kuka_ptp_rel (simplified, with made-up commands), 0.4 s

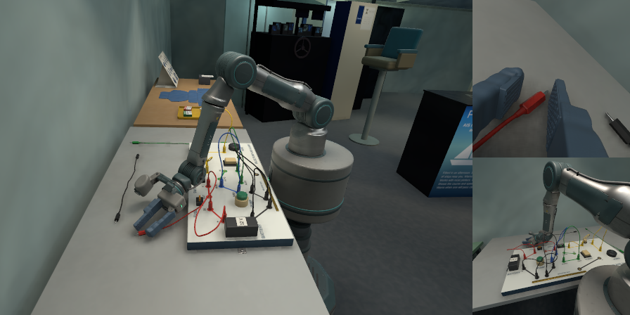R joints -42 60 103 151 53 2, 510 562 25, 37 85 -37, 93 -35 12, 32. Torso joints 192. Base. Camera 105 1207 629, 17 -88 -44, -97 -22 7

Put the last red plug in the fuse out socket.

PTP_REL {A1 0.01, A2 0.79, A3 -0.39, A4 0.03, A5 0.69, A6 0.11}
GRIP(17.0)
